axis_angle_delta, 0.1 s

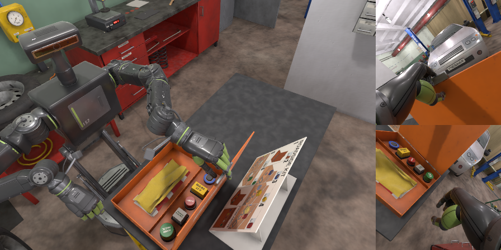R 397 -266 164, -1 0 -100, 99 16 -1, 14, tips 15 26 124, 15 68 126, 7 43 74, -10 40 66, -21 39 59. L 741 -16 376, 49 6 -87, -86 -11 -50, 18, tips 15 -25 124, 14 -73 126, 6 -44 76, -10 -40 66, -21 -39 59. Base. Camera 886 -313 932, -44 53 -73, 81 59 -5

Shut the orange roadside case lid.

right position: 0.0 0.0 0.0; gripper: 1.4; thumb: 0.0 0.0 0.0; index: 0.0 0.0 -0.1; middle: 0.0 0.0 0.0; ring: 0.0 0.0 0.0; little: 0.1 0.0 0.0
left position: 0.0 0.0 -0.3; rotation: -0.20 0.96 0.20 0.2; gripper: 1.5; thumb: 0.0 -0.1 0.0; index: 0.0 0.5 -0.1; middle: 0.0 0.0 -0.1; ring: 0.0 0.0 0.0; little: 0.0 0.0 0.0
base: -1.0 0.0 0.0
